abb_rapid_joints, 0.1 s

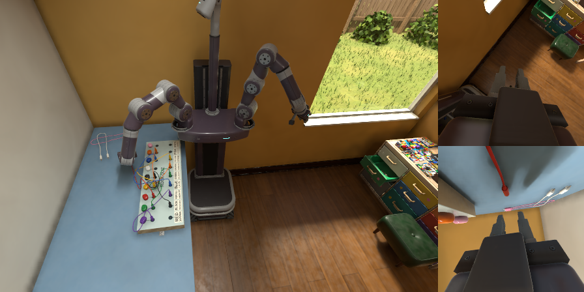R joints 49 25 63 69 123 -66 157, 125 -523 75, -77 -27 -57, 33 -94 0, 30. L joints 62 6 -6 141 114 -35 -66, 112 530 281, -30 55 -78, 87 50 1, 25. Torso joints 665. Base. Camera 1066 -114 1043, -70 11 -70, 10 99 5
T_ROB_R: MoveAbsJ [49.1,25.4,63.4,68.8,123.2,-65.5,157.1], vmax, fine, tool0;
T_ROB_R: g_MoveTo 30.2;
T_ROB_L: MoveAbsJ [61.6,6.4,-6.4,141.0,113.6,-34.9,-66.1], vmax, fine, tool0;
T_ROB_L: g_MoveTo 24.8;
Set_torso [665.4];
Set_base [0.0,0.0,0.0];

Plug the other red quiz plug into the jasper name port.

T_ROB_R: MoveAbsJ [49.3,29.8,63.9,65.9,122.2,-64.3,158.9], vmax, fine, tool0;
T_ROB_R: g_MoveTo 22.1;
